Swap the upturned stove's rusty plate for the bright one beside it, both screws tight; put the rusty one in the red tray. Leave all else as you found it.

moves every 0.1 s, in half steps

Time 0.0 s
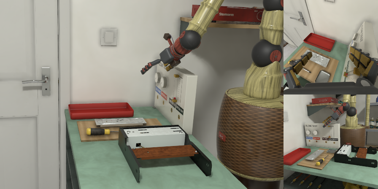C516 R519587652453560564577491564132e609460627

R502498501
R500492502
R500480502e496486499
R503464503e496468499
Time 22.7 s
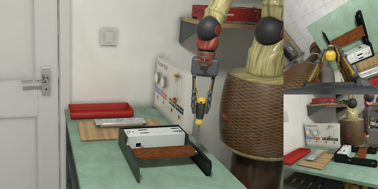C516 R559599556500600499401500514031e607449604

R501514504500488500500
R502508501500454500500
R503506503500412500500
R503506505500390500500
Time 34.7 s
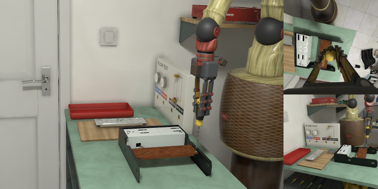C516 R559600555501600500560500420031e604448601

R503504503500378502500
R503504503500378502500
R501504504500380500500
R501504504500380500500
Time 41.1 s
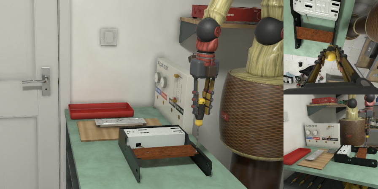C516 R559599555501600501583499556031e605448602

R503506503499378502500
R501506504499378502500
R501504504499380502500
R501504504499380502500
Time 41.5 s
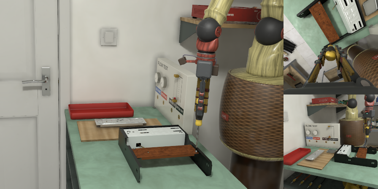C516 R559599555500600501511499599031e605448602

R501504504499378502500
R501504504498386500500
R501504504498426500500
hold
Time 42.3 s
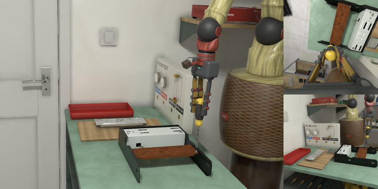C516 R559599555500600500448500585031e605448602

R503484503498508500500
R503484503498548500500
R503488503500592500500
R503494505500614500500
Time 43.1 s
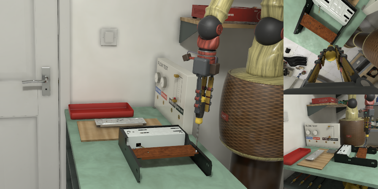C516 R560598555499600501562500579031e606447603

R501496504500618500500
R500496502500620500500
R500496502500620500500
R500496502500620500500
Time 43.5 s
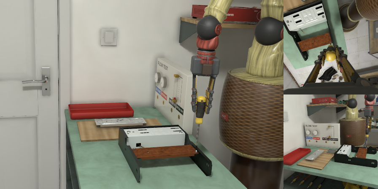C516 R559598555500600501600500504031e606447602

R501496504500620500500
R501496504500620500500
R503496503500618502500
R502496501500618502500
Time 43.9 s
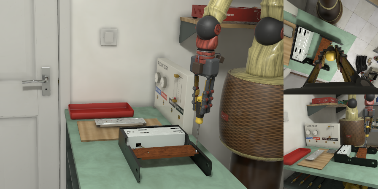C516 R559598555500600501559500419031e606447603

R502496501500620500500
R501496504498620500500
R501496504498620500500
R501496504500620500500
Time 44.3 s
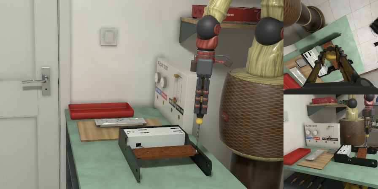C516 R559598555501600500486500401031e606447603

R503496503500618500500
R503498503500618502500
R503500503500612502500
R503508503500572500500
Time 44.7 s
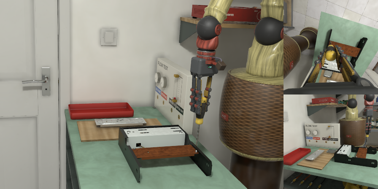C516 R559598556500600500413500451031e606447603

R503514503500520500500
R500512502500456500500
R501504504500406500500
R503506503500384500500
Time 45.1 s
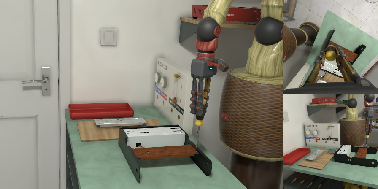C516 R559599555500600499438500421031e605448602

R503506503500380500500
R503506503500378500500
R501506504500378500500
R501506504500378500500
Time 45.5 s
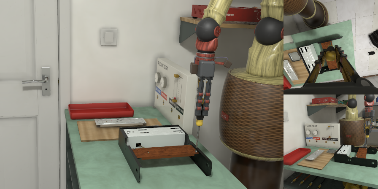C516 R559599555501600500509500400031e604448602

R503506503500378500500
R503506503500378502500
R503506503500378502500
R503506503500378500500
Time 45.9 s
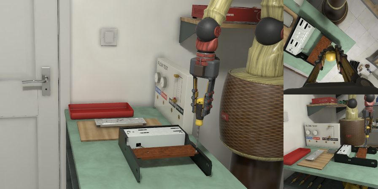C516 R559599555501600500588499453031e604448601

R501506504500378500500
R503506505500378502500
R503506505500380502500
R503506505500380502500
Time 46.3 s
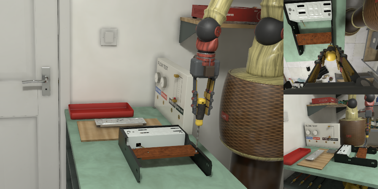C516 R560599555501600501593499536031e604448601

R501506506500378502500
R501506506500378502500
R501506504499378502500
R501506504499378502500
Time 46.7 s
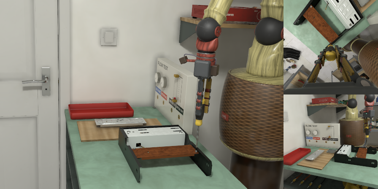C516 R559599555501600501532499595031e604447601

R503506503499378502500
R503506503499378502500
R503506503499386502500
R501506506499428502500
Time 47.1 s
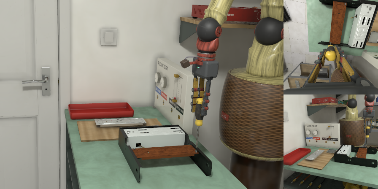C516 R560599555500600501453499588031e605447601

R501506506499472502500
hold
hold
R501494504498498500500
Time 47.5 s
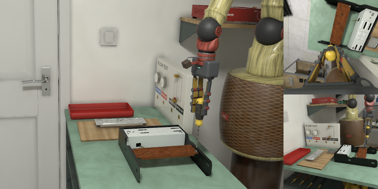C516 R560599555500600500448500586031e605447601

R503484503498506500500
R503484503500548502500
R503488503500592502500
R503494503500614500500
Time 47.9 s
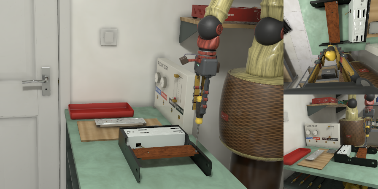C516 R560597556499600500479500598031e606446603

R500496502500618500500
R500498502500620500500
R500496502500620500500
R500496502500620500500
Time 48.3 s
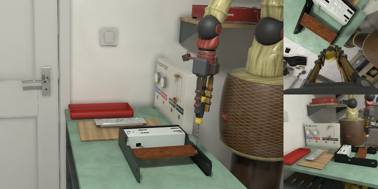C516 R559597555500600500570500572031e606446602

R500496502500618500500
R503496503500618500500
R503496503500620500500
R501496504500620500500
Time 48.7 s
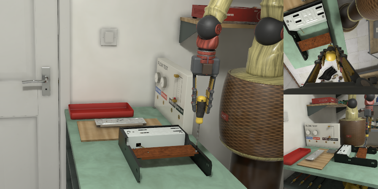C516 R560597555501600500600500493031e606446602

R500496502500620500500
R500496502500620502500
R500496502500620502500
R503496503500618500500
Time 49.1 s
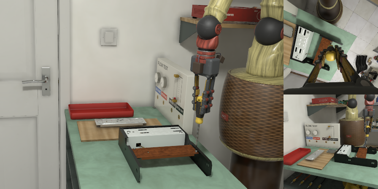C516 R559597555500600500559500419031e606446602

R503496503498618500500
R501498504500620500500
R501496504500620500500
R501496504500620500500
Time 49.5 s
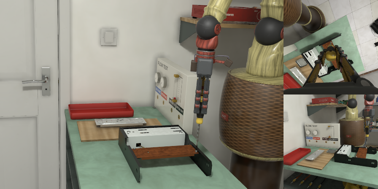C516 R559597556501600500476500403031e605446602

R503496503500620502500
R503496503500620502500
R502498501498612500500
R502508501498570500500
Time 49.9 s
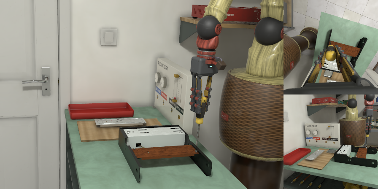C516 R559597555500600500416500445031e606446603

R501516504500518500500
R501512504500456500500
R501504504500408500500
R503504503500384500500
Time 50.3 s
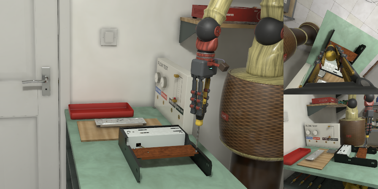C516 R559599555500600499438500422031e604447602

R503504503500380500500
R503504503500378500500
R503504503500378500500
R503504503500378500500
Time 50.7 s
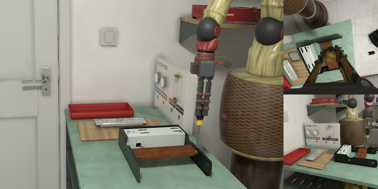C516 R559599555500600500520499402031e604447601

R503504503500378500500
R503504503500378500500
R503504503500378500500
R503504505500378502500
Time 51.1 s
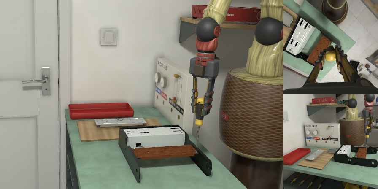C516 R559599555501600500588499452031e604447601

R503504505500378502500
R503504505500378502500
R501504504500378502500
R501504504500378502500
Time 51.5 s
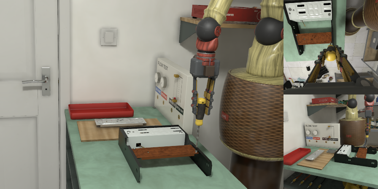C516 R560599555501600500593499537031e604447601

R501504504500380502500
R503504503500380502500
R503504505499378502500
R503504505499378502500
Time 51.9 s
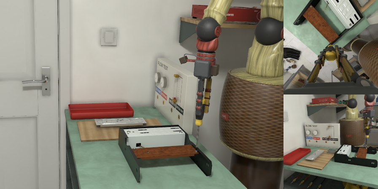C516 R560599555501600500532500595031e604447601

R501504506499378502500
R501504504500378502500
R501504504500386502500
R501504504499426502500
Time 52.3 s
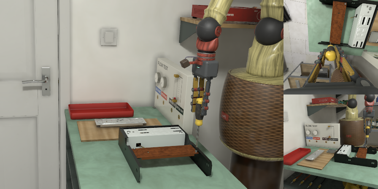C516 R560599555500600501453500588031e604447601

Re511524512
R501506504499494502500
R503506503
hold
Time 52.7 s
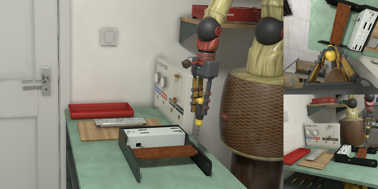C516 R560599555500600500448500585031e605448602

R503504503
R501494504
R501484504500508500500
R501482504500548500500
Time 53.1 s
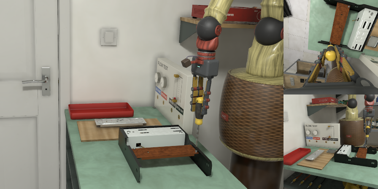C516 R559598555500600500453500588031e606447603

R503488503500592500500
R505496503500614500500
R502496501500618500500
R500498502500618502500
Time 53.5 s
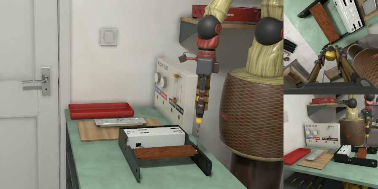C516 R560597555500600500532500595031e606447603

R500498502500620502500
R501496504500620500500
R501494504500620500500
R501496504500620500500
